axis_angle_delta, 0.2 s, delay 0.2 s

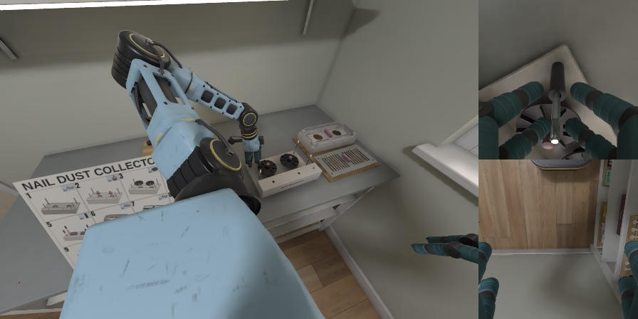R 411 -21 275, 0 0 -100, 0 100 0, 112, tips 19 -66 131, 19 66 131, -19 66 131, -19 -66 131. L 278 488 58, 19 -11 -98, 46 89 -1, 22, tips 19 18 131, 19 -21 131, -19 -14 131, -19 14 130. Base. Head 72 49. Camera 76 77 579, 20 63 -75, 95 -30 0

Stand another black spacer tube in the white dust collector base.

right position: 0.0 0.0 0.0; rotation: -0.60 0.80 -0.01 0.1
left position: 0.1 0.0 2.8; gripper: 2.3; thumb: 0.0 0.1 0.0; index: 0.0 0.1 -0.1; middle: 0.0 -0.6 0.1; ring: 0.0 0.6 0.1
base: 0.0 0.0 0.0
